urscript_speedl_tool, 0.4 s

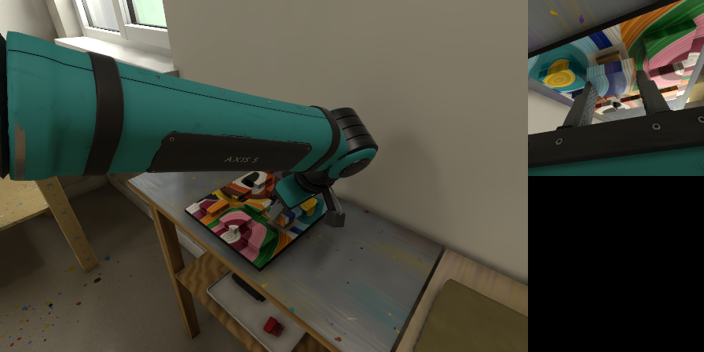R 43 389 464, -31 87 39, -77 1 -63, 51. Camera 448, 0 55 83, 100 0 0

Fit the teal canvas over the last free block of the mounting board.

speedl(in_tool([0.001, -0.005, 0.024, -0.10, 0.00, -0.18]), a=5)
rq_move(157)
